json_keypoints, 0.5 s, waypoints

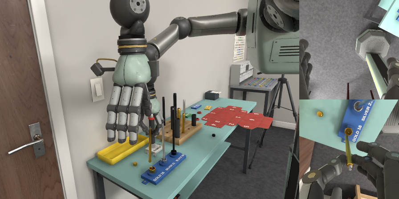R 495 91 188, 0 -1 -100, -99 -10 0, 4, tips 0 -12 145, 23 21 147, 0 10 145, -23 21 147. L 407 420 367, 0 0 -100, 0 -100 0, 126, tips 0 76 145, 23 -74 147, 0 -74 147, -23 -74 147. Base. Camera 241 795 524, 32 -91 -26, -95 -32 -4
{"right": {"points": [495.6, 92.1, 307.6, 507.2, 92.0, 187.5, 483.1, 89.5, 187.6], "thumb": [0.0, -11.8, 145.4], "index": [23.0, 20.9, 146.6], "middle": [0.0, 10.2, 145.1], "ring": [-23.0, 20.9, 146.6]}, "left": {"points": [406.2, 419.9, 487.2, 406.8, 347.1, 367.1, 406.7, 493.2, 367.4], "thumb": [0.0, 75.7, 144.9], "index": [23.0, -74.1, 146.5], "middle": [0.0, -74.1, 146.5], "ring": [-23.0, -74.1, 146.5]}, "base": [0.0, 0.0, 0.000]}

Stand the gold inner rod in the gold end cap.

{"right": {"points": [499.9, 90.8, 294.2, 505.8, 89.1, 173.9, 485.9, 87.1, 174.7], "thumb": [0.0, 4.8, 137.5], "index": [23.0, 21.3, 146.7], "middle": [0.0, -7.9, 136.6], "ring": [-23.0, 21.3, 146.7]}, "left": {"points": [406.2, 419.6, 487.3, 406.8, 346.8, 367.1, 406.7, 492.9, 367.5]}, "base": [0.0, 0.1, 0.000]}
